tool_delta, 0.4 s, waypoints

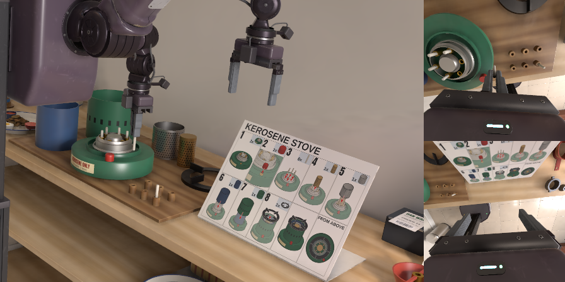R 131 304 1404, 0 100 0, 73 0 -69, 110. L -163 536 1749, 1 100 0, 53 0 -85, 7. Base. Camera 703, 4 29 96, 99 -12 0

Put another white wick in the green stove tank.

R500499500500500500500 L467396489500500500500 B500500500
